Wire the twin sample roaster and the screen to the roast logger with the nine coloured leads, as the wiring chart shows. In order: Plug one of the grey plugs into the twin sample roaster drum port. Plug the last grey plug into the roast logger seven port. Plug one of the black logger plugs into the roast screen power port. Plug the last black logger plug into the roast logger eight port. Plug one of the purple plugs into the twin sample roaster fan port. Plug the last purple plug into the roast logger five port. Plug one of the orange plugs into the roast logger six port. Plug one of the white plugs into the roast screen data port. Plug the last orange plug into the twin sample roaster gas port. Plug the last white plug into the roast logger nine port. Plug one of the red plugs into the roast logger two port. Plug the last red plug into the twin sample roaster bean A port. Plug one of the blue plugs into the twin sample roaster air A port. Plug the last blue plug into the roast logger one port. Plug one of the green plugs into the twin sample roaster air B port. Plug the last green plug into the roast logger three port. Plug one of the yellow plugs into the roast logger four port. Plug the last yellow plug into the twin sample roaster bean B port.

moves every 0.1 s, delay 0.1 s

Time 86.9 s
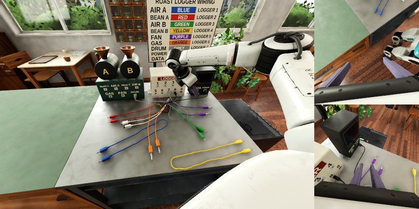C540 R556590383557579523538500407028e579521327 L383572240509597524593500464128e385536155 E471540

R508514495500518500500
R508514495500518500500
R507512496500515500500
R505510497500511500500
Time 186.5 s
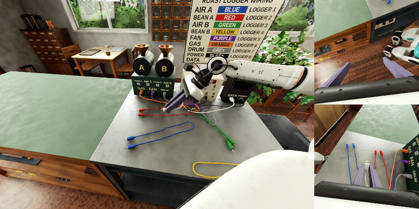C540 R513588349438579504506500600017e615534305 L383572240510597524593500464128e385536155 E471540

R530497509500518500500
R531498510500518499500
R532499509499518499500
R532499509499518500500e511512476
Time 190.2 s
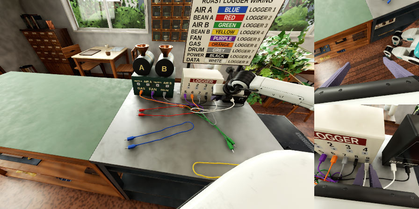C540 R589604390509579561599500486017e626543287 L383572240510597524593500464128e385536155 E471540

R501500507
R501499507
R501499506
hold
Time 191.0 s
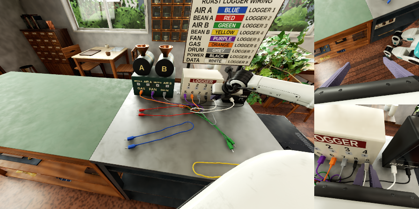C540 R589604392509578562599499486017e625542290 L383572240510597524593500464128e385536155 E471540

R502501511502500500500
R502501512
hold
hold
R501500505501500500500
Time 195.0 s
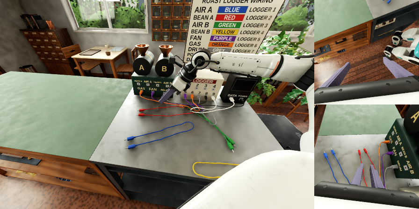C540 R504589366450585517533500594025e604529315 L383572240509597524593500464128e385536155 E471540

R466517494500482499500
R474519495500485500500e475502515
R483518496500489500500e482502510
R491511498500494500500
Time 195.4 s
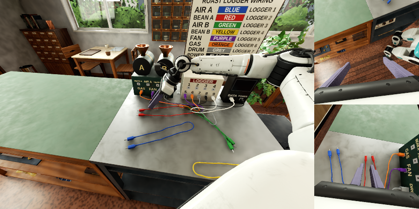C540 R490597363449586504509500600025e591529324 L383572240509597524593500464128e385536155 E471540

R496505499500497500500
hold
hold
R500500500
hold
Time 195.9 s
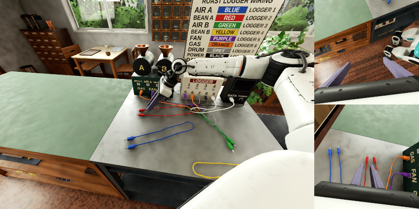C540 R489599363449586502504500600025e588530325 L383572240510597524593500464128e385536155 E471540

hold
R489506501
R479512502
R478516501500499500500
R482517501
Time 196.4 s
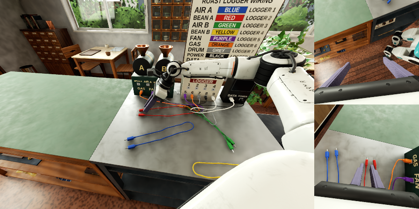C540 R483603363449586502504500600025e584531327 L383572240510597524593500464128e385536155 E471540

R488516501
R493515501
R496515500
R497514500
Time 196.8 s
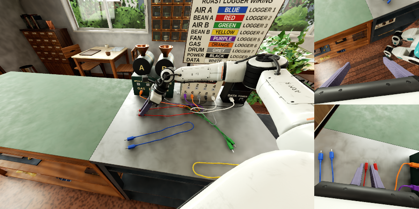C540 R478610364449586501503500600025e578533330 L383572240509597524593500464128e385536155 E471540

R498509500
hold
hold
R500500500500500500475
hold
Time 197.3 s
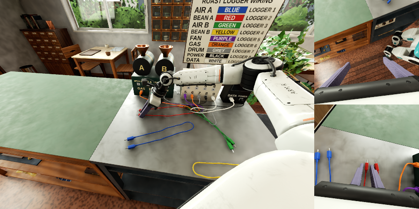C540 R477613364449586502503500600025e577535330 L383572240510597524593500464128e385536155 E471540

hold
hold
hold
hold
hold
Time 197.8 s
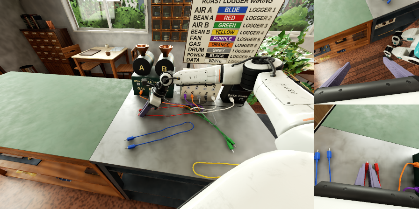C540 R477613364449586501503500600012e577535330 L383572240510597524593500464128e385536155 E471540

hold
R504486501500502500500
R508472501500504500500
R512465502500510500500
R516464504500515500500e518478491
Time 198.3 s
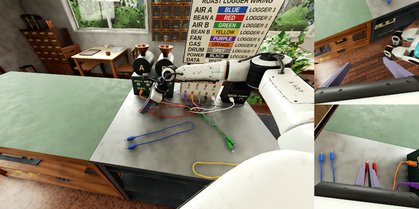C540 R479605364449586504508500600012e579533329 L383572240510597524593500464128e385536155 E471540

R520468504500517500500
R522475504499518500500
R526482504499518500500
R529486504500518499500
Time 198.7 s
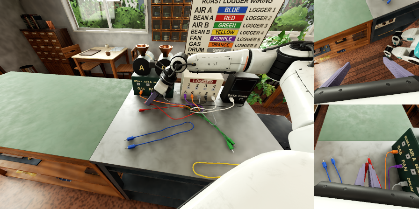C540 R489592366451585518535500594012e588525324 L383572240510597524593500464128e385536155 E471540

R531490504500518499500
R533492504499518500500
R534494504500518500500
R534495503500518499500
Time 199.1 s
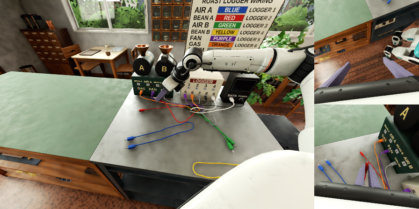C540 R503587368458585531559500580012e599524318 L383572240510597524593500464128e385536155 E471540

R535497503500518499500
R536498504500518500500
R537498504499517500500
R536498504499517500500
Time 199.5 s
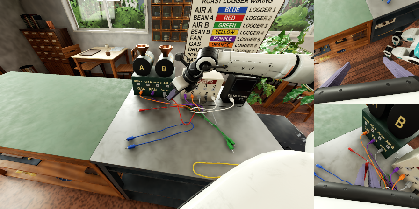C540 R519586369468585541579500561012e608528311 L383572240510597524593500464128e385536155 E471540

R536499505500518499500
R536499506500518499500
R535499506500518500500
R535499507500518500500
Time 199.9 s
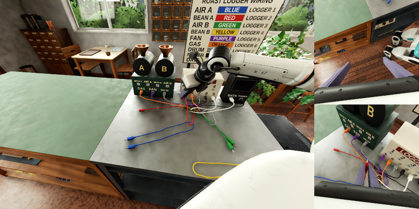C540 R535585371480586548593501537012e614532305 L383572240510597524593500464128e385536155 E471540

R534499510500518499500
R533500512500518499500
R530500516500518499500
R527500520500518500500
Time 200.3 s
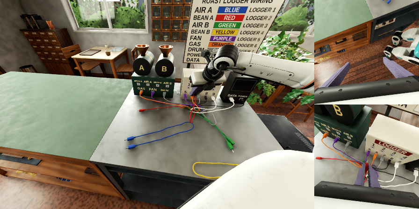C540 R550585376494586551599501510012e617534302 L383572240510597524593500464128e385536155 E471540

R523503524500516500500e493492507
R519506524500513499500
R512510518500508499500
R505514510500504500500
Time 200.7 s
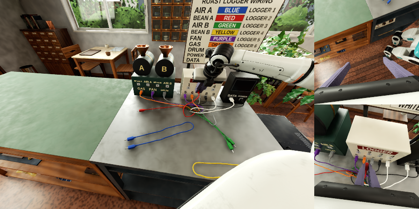C540 R559587386506586551599500488012e615532305 L383573240509597524593500464128e385536155 E471540

R501510505
R500505503
R500502501
R500501500
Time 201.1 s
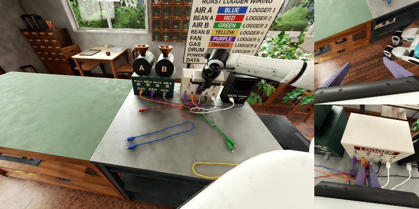C540 R560591389507586551599500486012e613532307 L383573240510597524593500464128e385536155 E471540

hold
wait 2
R501499504
R501499508
R501499509
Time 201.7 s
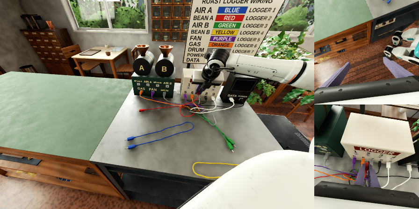C540 R560591389507586551599500486012e613532307 L383573240510597524593500464128e385536155 E471540

R501499507
R501500506
R501500506
R501500506
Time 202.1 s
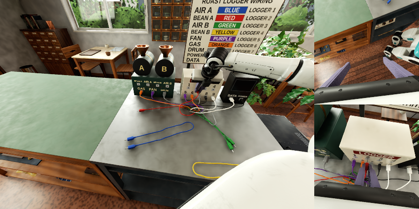C540 R561591393507586550599500486012e612531308 L383573240509597524593500464128e385536155 E471540

R501500505
R501499504501500500500
hold
hold
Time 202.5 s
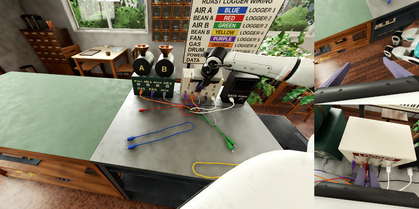C540 R561591394507586550599500486012e611531309 L383573240510597524593500464128e385536155 E471540

R501500506503500500500
R501501510504500499500
R502500511503500499500
R502500513
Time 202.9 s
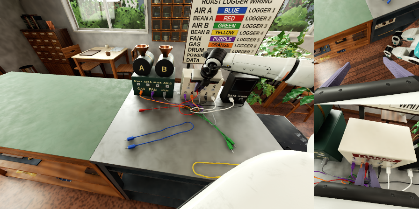C540 R561591396508585552599500486012e611531309 L383573240510597524593500464128e385536155 E471540

R502500512500500500500
R502500508498500501500
R502501509505501500500
R502502509511500498500
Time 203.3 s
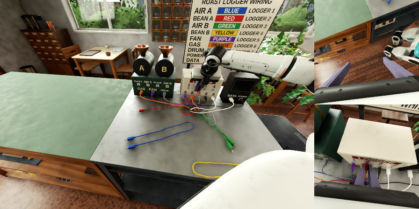C540 R561591397507587549599500486012e610530311 L383573240510597524593500464128e385536155 E471540

R502501509506500499500
R502500509500500501500
hold
R501500509502500500500
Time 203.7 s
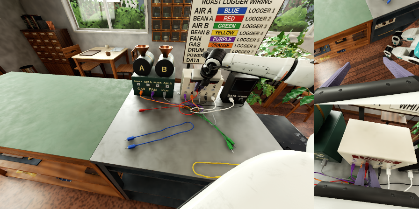C540 R561591397507585552599500486012e611531310 L383573240510597524593500464128e385536155 E471540

hold
hold
R501499503501500500500
R500499499499500500500
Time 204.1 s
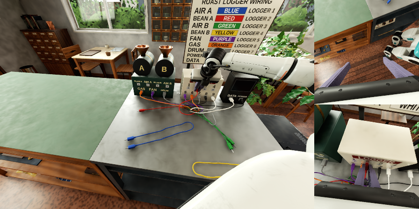C540 R561591397507585552599500486012e610531310 L383573240510597524593500464128e385536155 E471540

R500498498
hold
R499499498
hold
R499499498500500500511
hold
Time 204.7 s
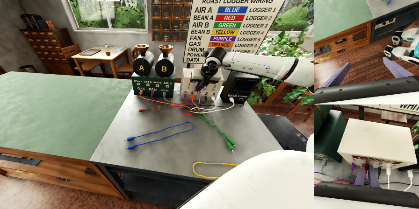C540 R561591396507586551599500486012e610531309 L383573240509597524593500464128e385536154 E471540

hold
hold
R500499499
hold
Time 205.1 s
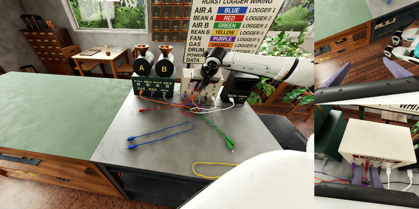C540 R561591396507586551599500486023e611531309 L383573240510597524593500464128e385536155 E471540

hold
hold
R498489492500499500500
R495479484500497500500
R489480479500491500500
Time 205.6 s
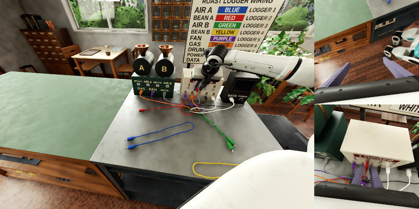C540 R560587393506586551599500487023e611531309 L383573240510597524593500464128e385536154 E471540

R484488477500485500500
R481494480501483500500
R479498484501482500503
R477500487501482500500
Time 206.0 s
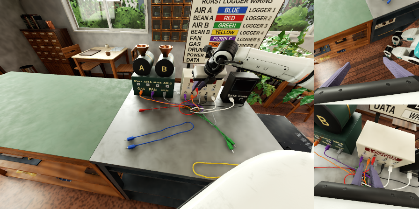C540 R553582384495585553600500510023e616533304 L383573240510597524593500464128e385536155 E471540

R476500490501482501500
R475500494500482501500
R474500495500482501500
R473499496501482501500
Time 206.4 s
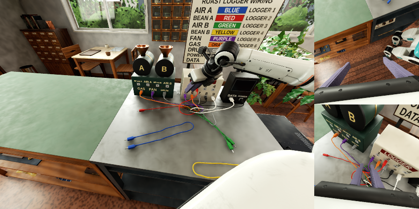C540 R542582380480584550593500537026e617534303 L383573240510597524593500464128e385536155 E471540

R474499497501482501500e495494504
R474500498501482501500e494492506
R473499499502482501500
R473501498501482501500
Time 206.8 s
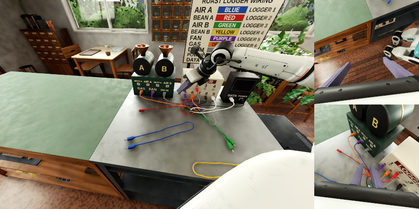C540 R530582379466583544579500561026e615531305 L383572240509597524593500464128e385536155 E471540

R473500499501482501500
R473501499501482501500
R473501499501482501500
R473501499501482501500
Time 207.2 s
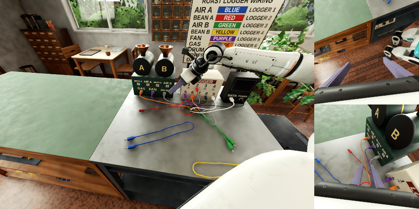C540 R518582378454582534559500581026e610528310 L383572240509597524593500464128e385536155 E471540

R474503499500482501500
R475504499500482502500
R475505499501482502500
R477507499501482501500
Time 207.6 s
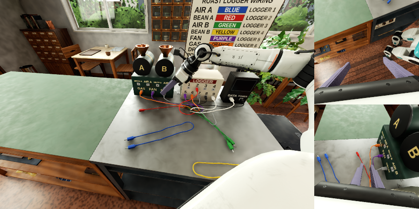C540 R507584378445581520535501594026e603527316 L383572240509597524593500464128e385536155 E471540

R478508499501482501500
R479512498500482501500e477501514
R481515497500482501500
R484518497501483502500
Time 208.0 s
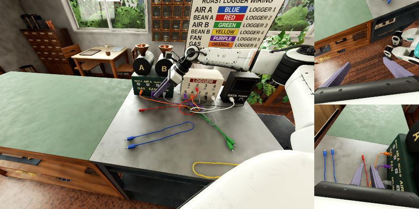C540 R497588377441580504507501600026e593527322 L383572240509597524593500464128e384536155 E471540

R486521498501483502500
R489520498500485501500
R491516498500489501500
R495509498500493500500
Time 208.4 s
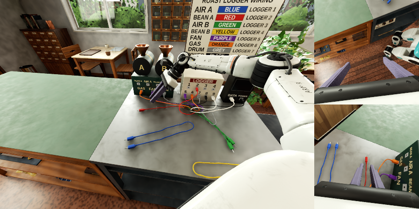C540 R491596376439579489483500599026e583532328 L383572240509597524593500464128e385536155 E471540

R498504499500497500500
R499501500500499500500
hold
hold
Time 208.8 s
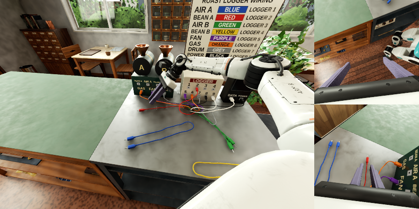C540 R490598376440579486478500598026e579534329 L383572240509597524593500464128e384536155 E471540

R488506498501499500497
R476512496
R474515496500499500500
R478516497500499500500
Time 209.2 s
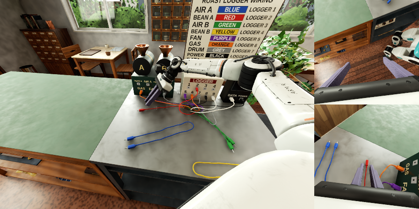C540 R483602375440579486477500597023e576535330 L383572240509597524593500464128e385536155 E471540

R485516497
R491516498
R495516499
R497515499
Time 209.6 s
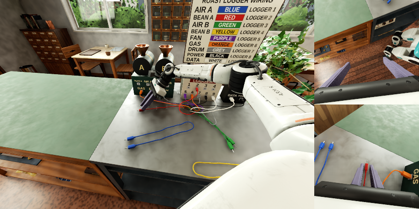C540 R477609374440579485476500597023e570539332 L383572240509597524593500464128e384536155 E471540

R498509500
hold
hold
R501500500500500500477
hold
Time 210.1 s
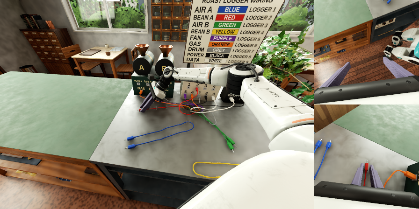C540 R477612374440579485476500597023e569541332 L383572240510597524593500464128e384536155 E471540

hold
hold
hold
hold
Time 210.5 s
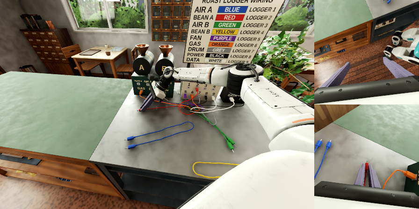C540 R477612374440579485476500597012e569541332 L383572240510597524593500464128e384536155 E471540

hold
hold
R501489500500502500500
R502478501500505500500
R502476503500511500500e514482497
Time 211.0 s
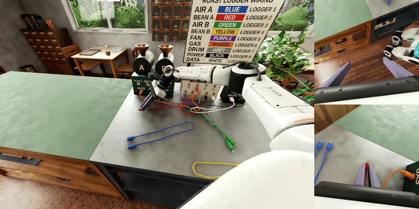C540 R477609374440579487479500598012e570540332 L383572240510597524593500464128e384536155 E471540

R501480504500515500500e515479496
R500482504500517500500
R499483503500517500500
R499484503500517500500
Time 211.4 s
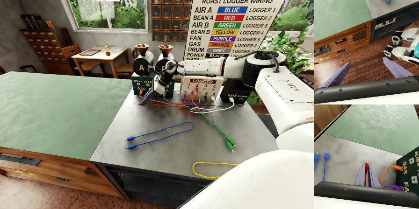C540 R477601375439579501502500600012e576532330 L383573240510597524593500464128e385536155 E471540

R498484503499518500500
R498485503499518500500
R499486503500517500500
R498486503500517500500
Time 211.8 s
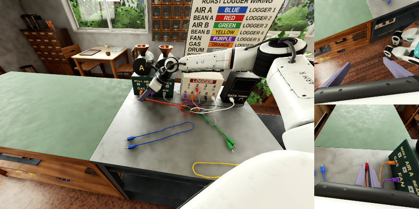C540 R477594377441579517528500596012e579523328 L383572240510597524593500464128e385536155 E471540

R498486503500518500500e498484496
R497488504500518500500e496490498
R497489505500518500500e492492500
R496489506499518500500e490493501
